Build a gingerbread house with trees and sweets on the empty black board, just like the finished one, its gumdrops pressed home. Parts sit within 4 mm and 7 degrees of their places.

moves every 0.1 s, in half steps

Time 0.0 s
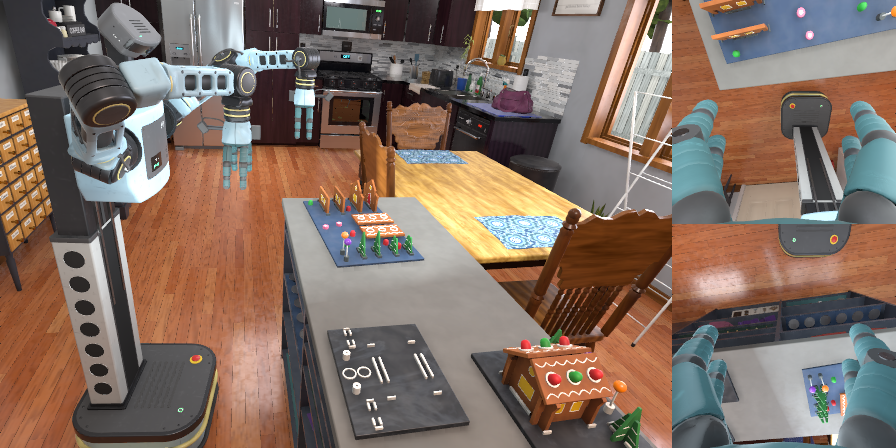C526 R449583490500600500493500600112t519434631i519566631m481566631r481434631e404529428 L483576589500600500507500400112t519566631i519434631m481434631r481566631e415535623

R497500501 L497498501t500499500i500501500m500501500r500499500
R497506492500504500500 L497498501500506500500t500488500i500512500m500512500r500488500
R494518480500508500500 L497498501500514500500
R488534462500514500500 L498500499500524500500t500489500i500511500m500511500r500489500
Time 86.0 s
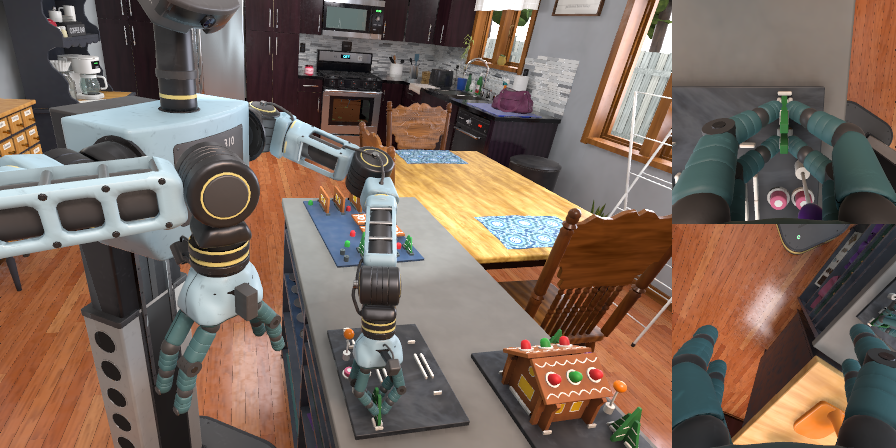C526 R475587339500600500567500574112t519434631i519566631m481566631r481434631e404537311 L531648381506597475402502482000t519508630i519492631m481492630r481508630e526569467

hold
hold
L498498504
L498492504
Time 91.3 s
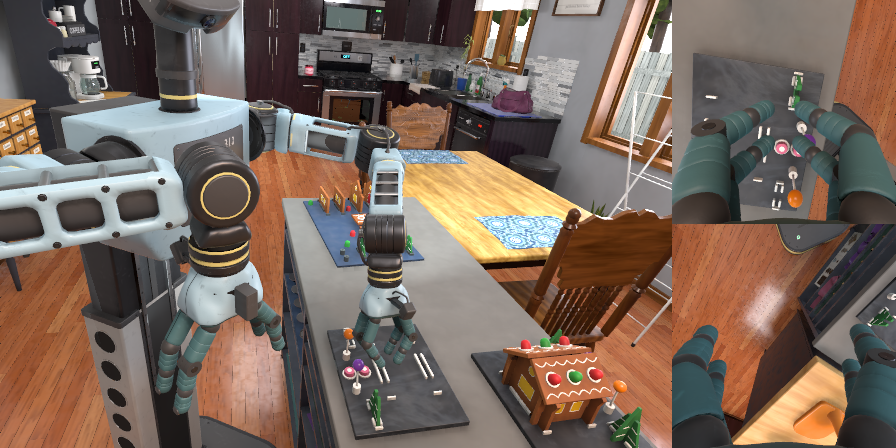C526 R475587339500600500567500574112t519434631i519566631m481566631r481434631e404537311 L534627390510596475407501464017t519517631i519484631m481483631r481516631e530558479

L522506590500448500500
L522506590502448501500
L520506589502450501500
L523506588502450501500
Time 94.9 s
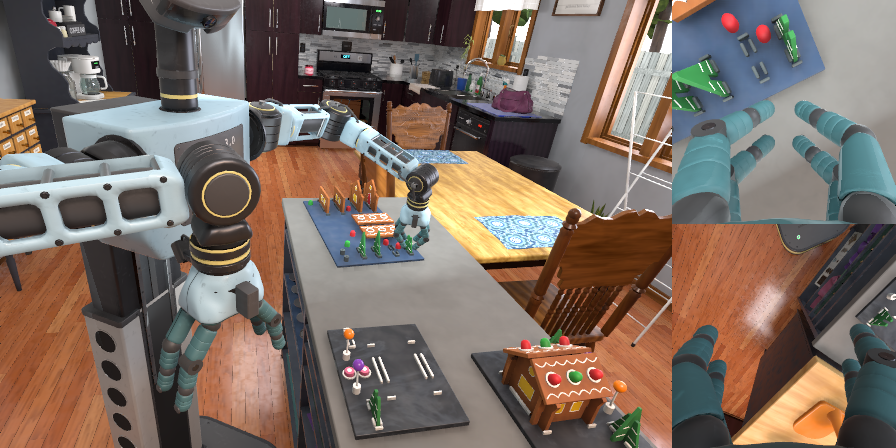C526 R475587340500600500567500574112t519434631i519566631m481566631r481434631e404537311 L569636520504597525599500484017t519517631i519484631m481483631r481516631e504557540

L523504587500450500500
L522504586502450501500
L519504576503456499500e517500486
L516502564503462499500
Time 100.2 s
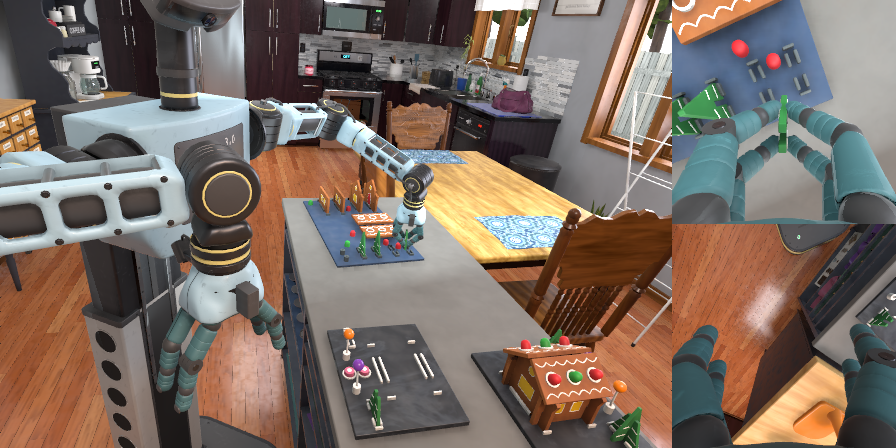C526 R475587340500600500567500574112t519434631i519566631m481566631r481434631e404537311 L568639526506596527599499483000t519508631i519491631m481492630r481508630e501556542

L466500442502548501500
L468500443500550500500
L468502443500550500500
L468502443500550500500
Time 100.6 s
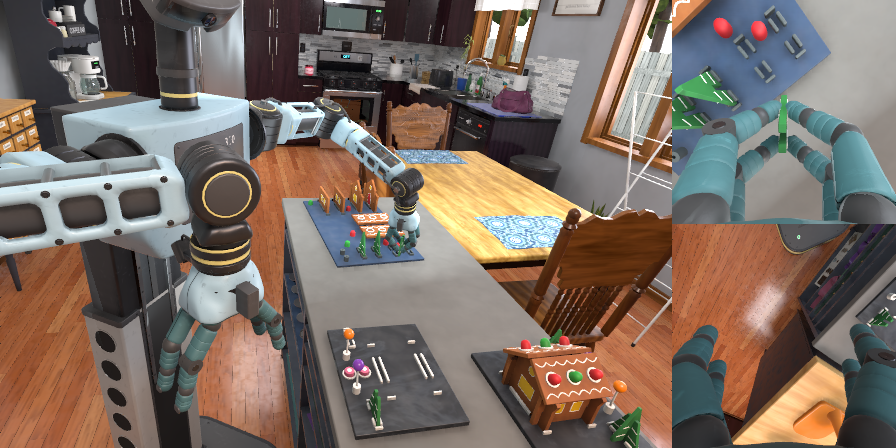C526 R475587340500600500567500574112t519434631i519566631m481566631r481434631e404537311 L563639516513596525590499456000t519508631i519491631m481492630r481508630e499556544

L468500443500550500500
L468500443500548500500
L470500443501548498500
L468500443501548498500
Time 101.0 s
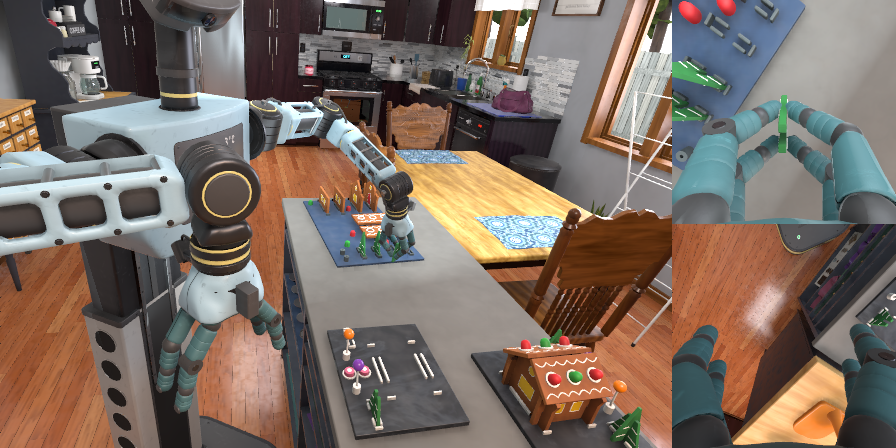C526 R475587340500600500567500574112t519434631i519566631m481566631r481434631e404537311 L558639507520596521574499433000t519508631i519491631m481492630r481508630e497556545

L468500443500550500500
L467500444500550500500
L469500445500550500500
L469500445500548500500
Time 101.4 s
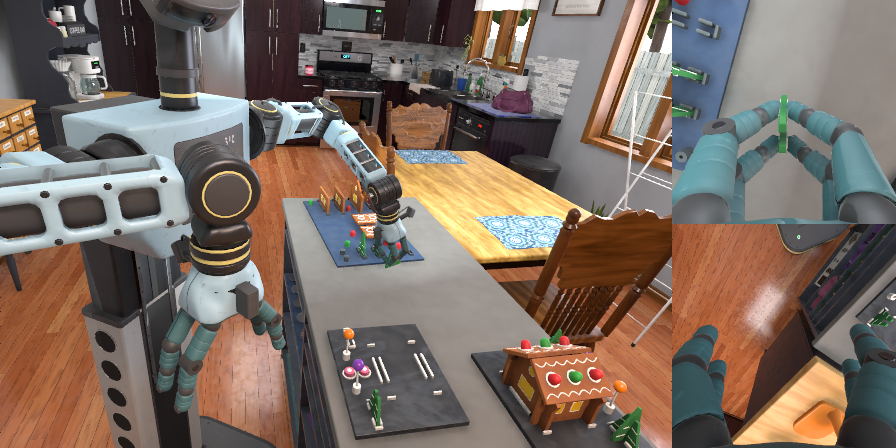C526 R475587340500600500567500574112t519434631i519566631m481566631r481434631e404537311 L553640497526595515552500415000t519508631i519491631m481492630r481508630e497556545

L470500443500548500500
L470502443501550498500
L468502443501550498500
L470500443501550498500
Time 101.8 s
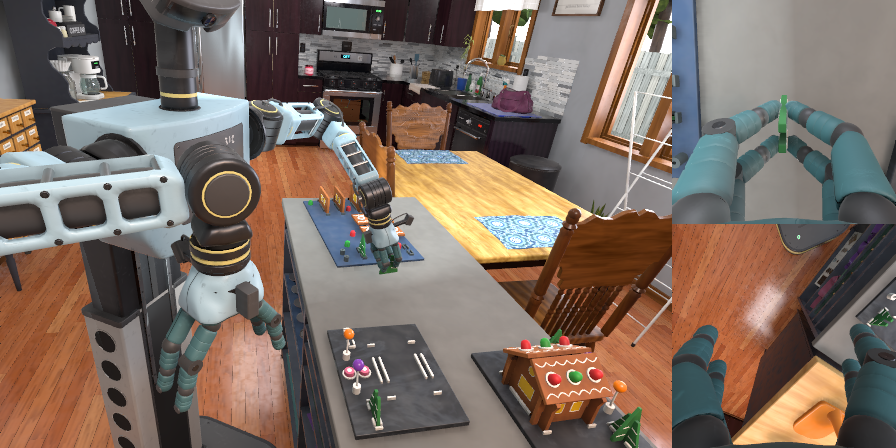C526 R475587340500600500567500574112t519434631i519566631m481566631r481434631e404537311 L549640488529595508527500404000t519508631i519491631m481492630r481508630e498557544

L469500445498548499500
L469500445498548499500
L469500445498550499500e514500493
L470500443498550499500e518498488
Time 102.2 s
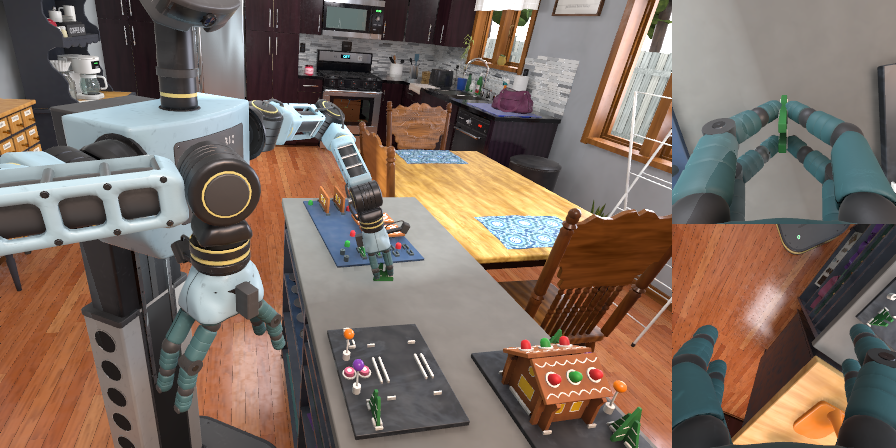C526 R475587340500600500567500574112t519434631i519566631m481566631r481434631e404537311 L544640478531595500499500400000t519508631i519491631m481492630r481508630e500558543

L470500443498550499500
L469500445498550499500
L469500445498550499500
L469500445498548499500
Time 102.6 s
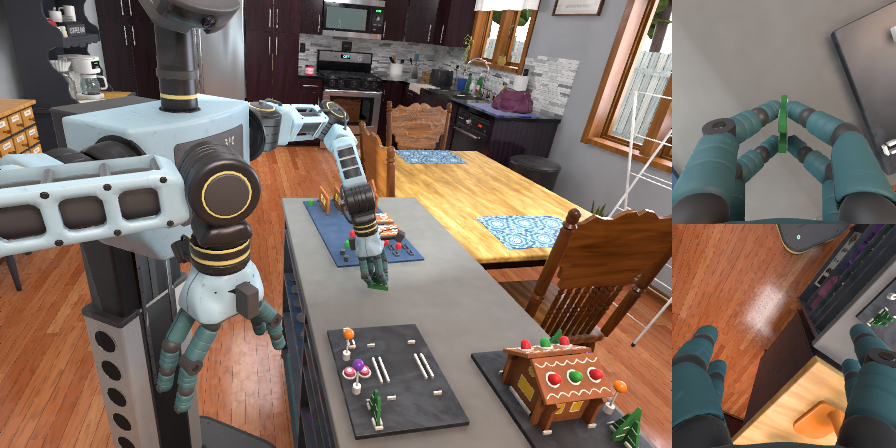C526 R475587340500600500567500574112t519434631i519566631m481566631r481434631e404537311 L539640469530595490471499404000t519508631i519491631m481492630r481508630e503558541

L469500445498548499500
L470500443498548499500
L470500443498550499500
L472500444498550499500
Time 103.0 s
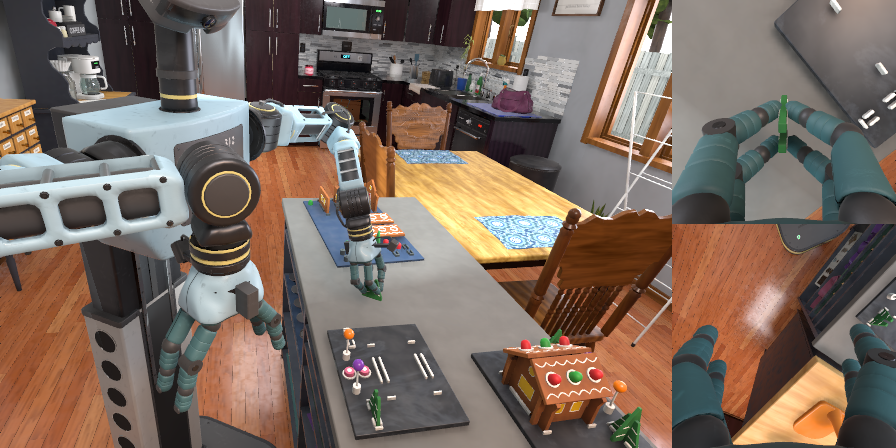C526 R475587340500600500567500574112t519434631i519566631m481566631r481434631e404537311 L535640459527595482446499416000t519508631i519491631m481492630r481508630e506559538

L472500444498550499500
L471500446498550499500
L470500443498550499500
L470500443498550499500
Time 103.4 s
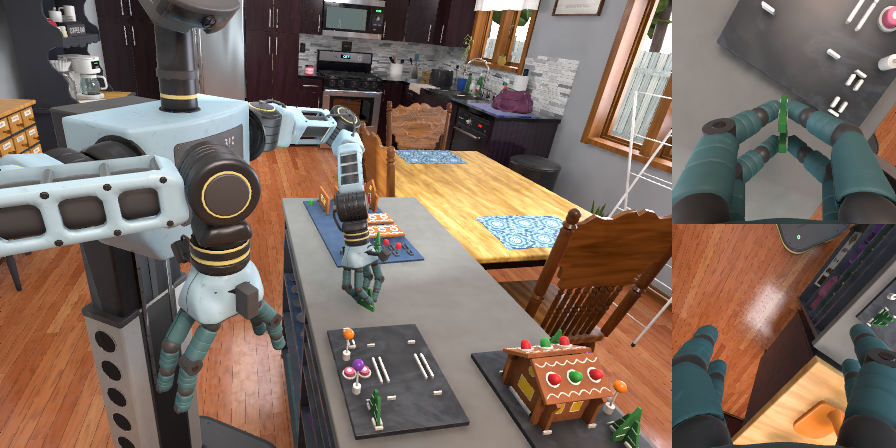C526 R475587340500600500567500574112t519434631i519566631m481566631r481434631e404537311 L530641450521594475424499435000t519508631i519491631m481492630r481508630e511560534

L472500444498548499500
L472500444496548498500
L472500444496548498500e533496460
L471502446498548499500e534494456
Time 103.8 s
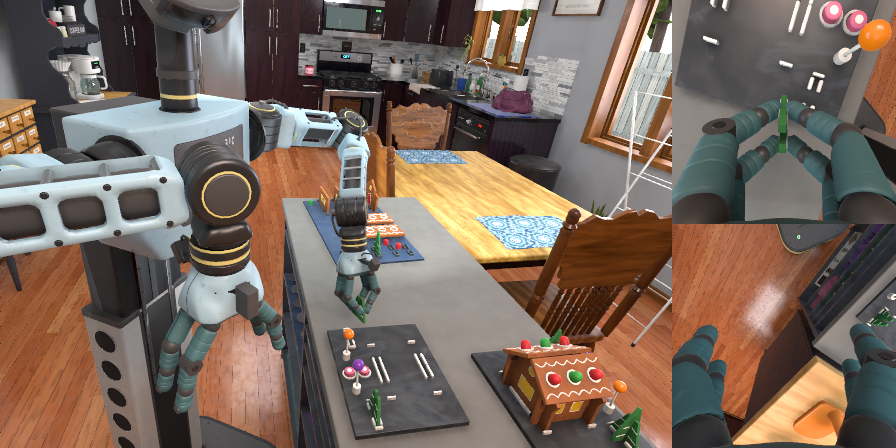C526 R475587340500600500567500574112t519434631i519566631m481566631r481434631e404537311 L526641440514594469409499458000t519508631i519491631m481492630r481508630e516560528

L473504451498544499500e531498454
L478508460498538499500
L484516471498526499500
L489524484
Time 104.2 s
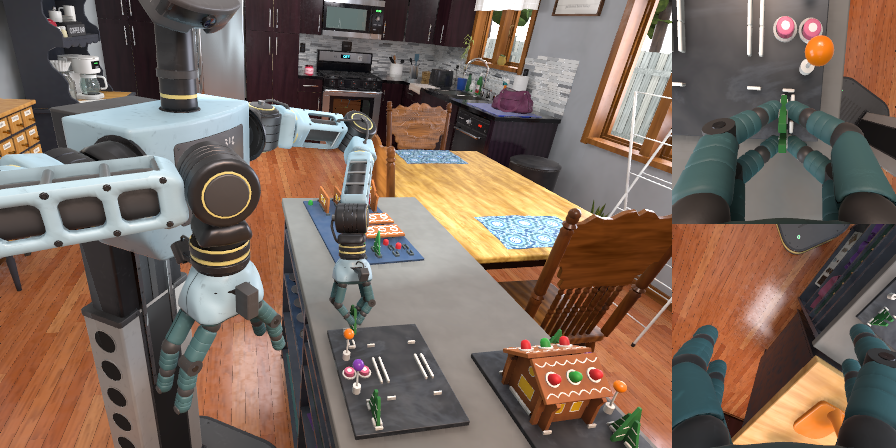C526 R475587340500600500567500574112t519434631i519566631m481566631r481434631e404537311 L522642433507594466402500479000t519508631i519491631m481492630r481508630e520560522

L493520495500506500500
hold
hold
hold
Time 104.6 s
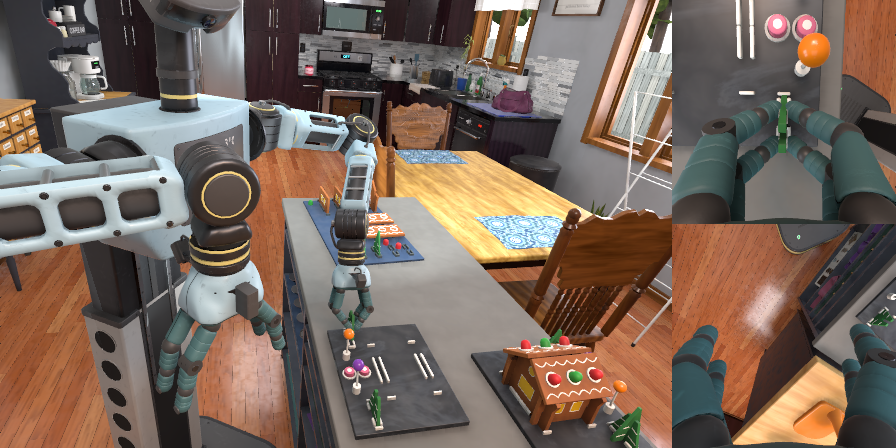C526 R475587340500600500567500574112t519434631i519566631m481566631r481434631e404537311 L521645432506594466402499482000t519508631i519491631m481492630r481508630e521562520

hold
hold
hold
L501500503
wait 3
Lt500489495i500521489m500517491
hold
hold
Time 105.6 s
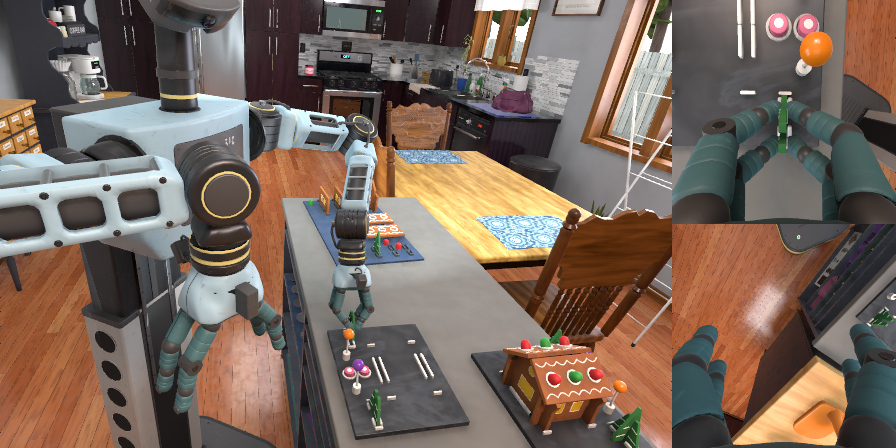C526 R475587340500600500567500574112t519434631i519566631m481566631r481434631e404537311 L522645432506594466402500482000t519508631i519491631m481492630r481508630e521562520

L497500501499502497500
L495502502499502493500
L495506502500502491500
L495508502
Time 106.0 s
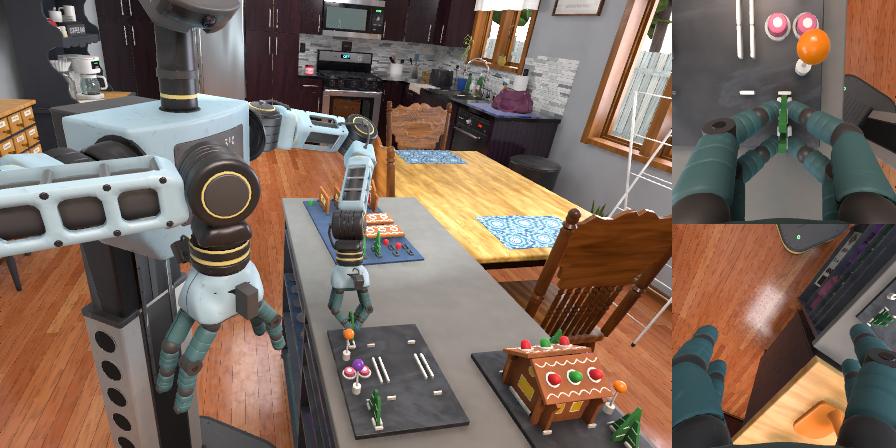C526 R475587340500600500567500574112t519434631i519566631m481566631r481434631e404537311 L521646432509594466402503482000t519508631i519491631m481492630r481508630e521562520

L497510501
L499512502
L499510502
hold
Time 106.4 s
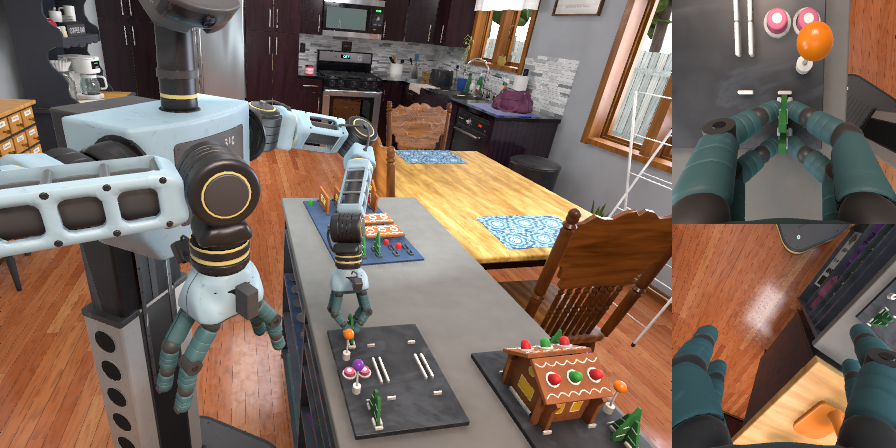C526 R475587340500600500567500574112t519434631i519566631m481566631r481434631e404537311 L521647432509593466402503483000t519508631i519491631m481492630r481508630e521563520

L498502504
L498500506
L498500504502500501500
L497500501508500501500
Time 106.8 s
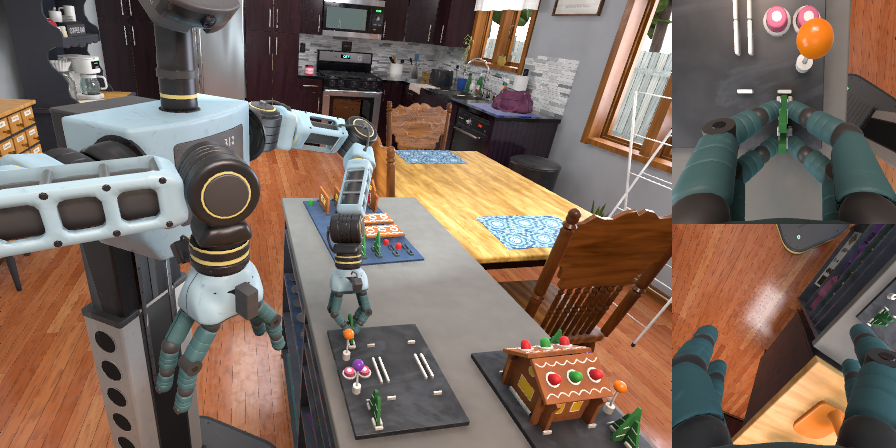C526 R475587340500600500567500574112t519434631i519566631m481566631r481434631e404537311 L521648432509594466402503483000t519508631i519491631m481492630r481508630e521563520

L498502499512500503500
L499502497516500503500
L499504497514500502500
L500506500
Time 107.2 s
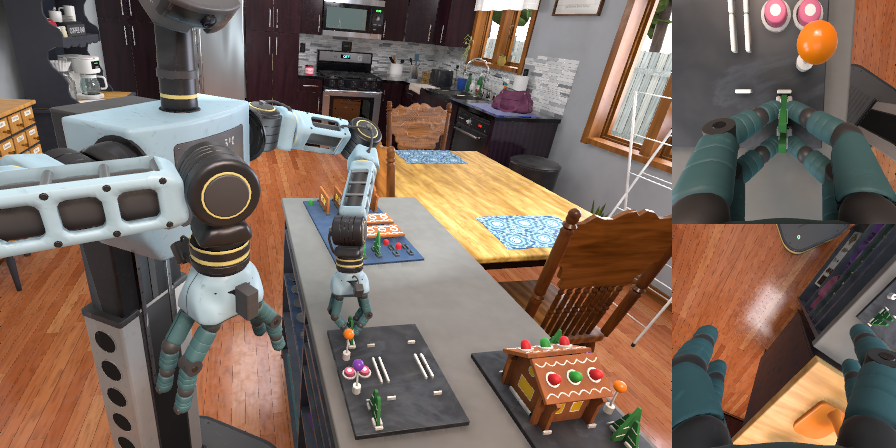C526 R475587340500600500567500574112t519434631i519566631m481566631r481434631e404537311 L521648432508596474402503483000t519508631i519491631m481492630r481508630e523563516

L499508502
L499510502
hold
L499506502
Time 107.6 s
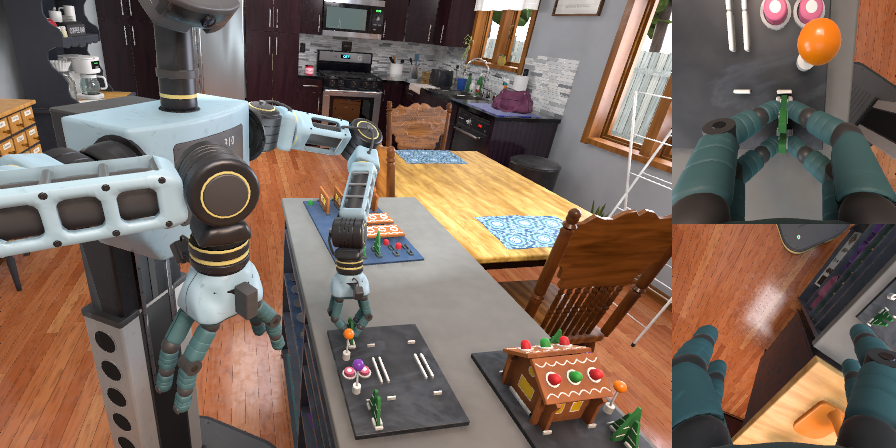C526 R475587340500600500567500574112t519434631i519566631m481566631r481434631e404537311 L521649432508596475402504483000t519508631i519491631m481492630r481508630e524563515

hold
L499500502
hold
hold
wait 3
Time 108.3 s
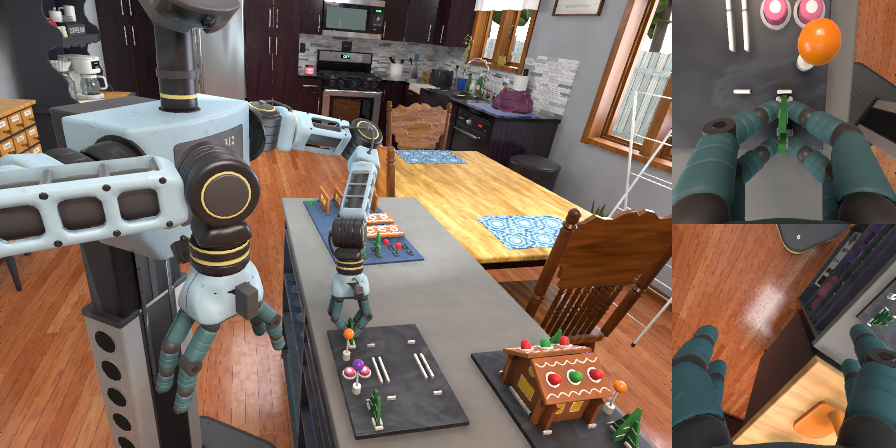C526 R475587340500600500567500574112t519434631i519566631m481566631r481434631e404537311 L521649432508596475402504483000t519508631i519491631m481492630r481508630e524563515

Lt500490496i500519490m500516492r500485493
L499498502t500495498i500509496m500507497r500493497
Lt500501500i500499500m500499500r500501500
Lt500503500i500497500m500497500r500502500
Lt500504500i500496500m500496500r500504500
Lt500506500i500494500m500494500r500506500
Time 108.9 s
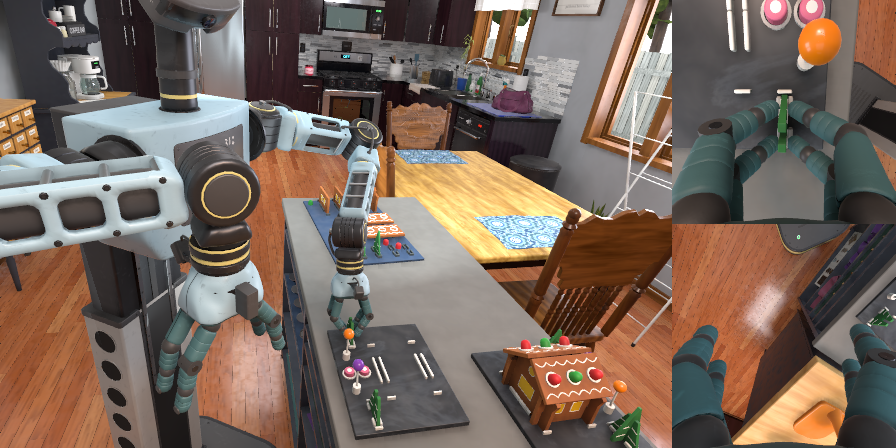C526 R475587340500600500567500574112t519434631i519566631m481566631r481434631e404537311 L521649432508596475402504483008t519512631i519488631m481488630r481512630e524563515

Lr500506500
Lr500503500
hold
hold
L497478501
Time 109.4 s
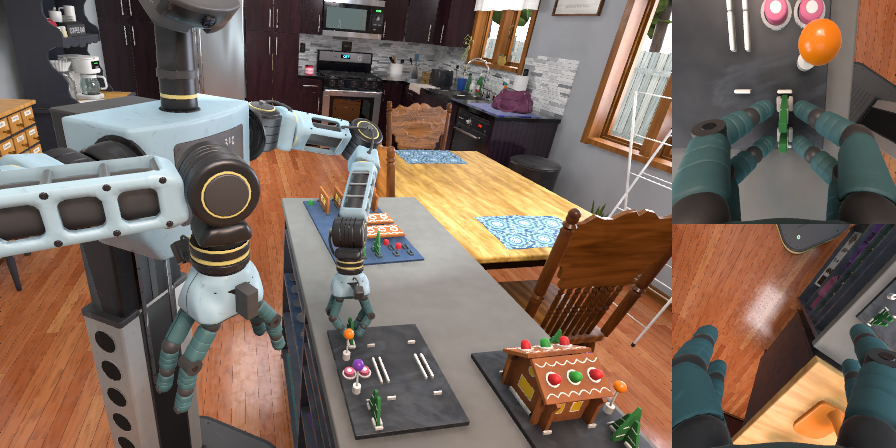C526 R475587340500600500567500574112t519434631i519566631m481566631r481434631e404537311 L521649432508596475402504483016t519516631i519484632m481484631r481516631e524563515

L497454503
L497430501
L498422504500498500500t500502500i500498499m500498500r500502500
L501428513501488503500
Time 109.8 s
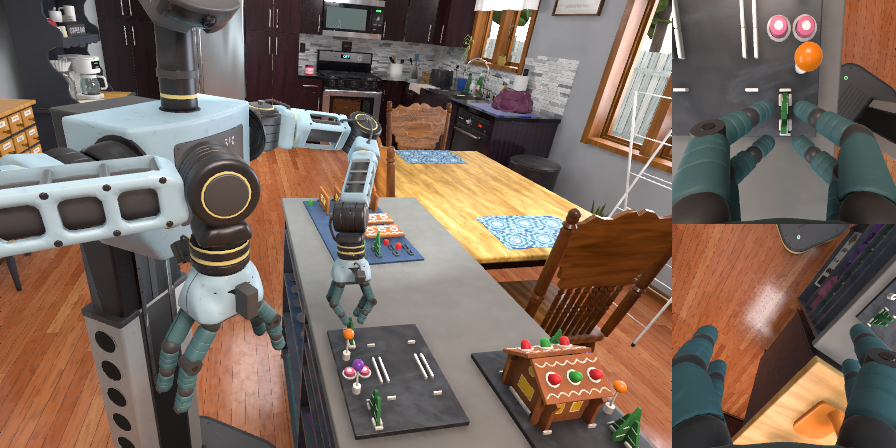C526 R475587340500600500567500574112t519434631i519566631m481566631r481434631e404537311 L521638432508596475402504482018t519517631i519483631m481483631r481516631e523560517

L503444528501474503500t500502500
L505464539500462504500
L505482548503454503500
L506492551503452503500
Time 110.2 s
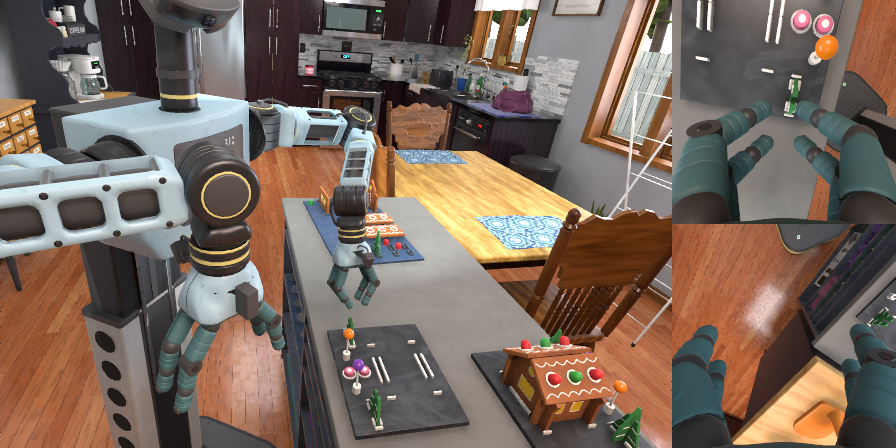C526 R475587340500600500567500574112t519434631i519566631m481566631r481434631e404537311 L522632438511597477407502462020t519518631i519482631m481482631r481518631e520557523

L506496551503450503500
L506498551503450503500
L506498551502450505500
L506498553502450505500
